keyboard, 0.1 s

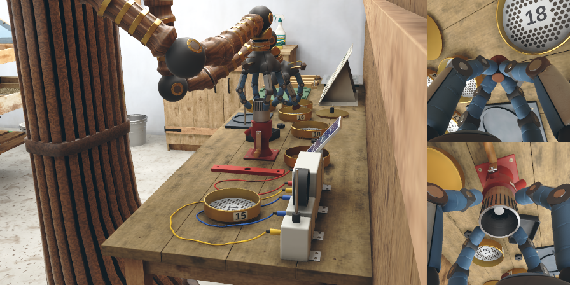R 152 363 1633, 1 100 0, -22 0 98, 70, tips 0 -45 179, 45 0 179, 0 45 179, -45 0 178. L 312 428 1952, 40 90 17, 14 12 -98, 11, tips 0 15 178, 15 0 178, 0 -15 179, -15 0 178. Camera 555, -1 29 96, 100 4 0

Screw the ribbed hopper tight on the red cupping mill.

R> q11 x1 L> x10
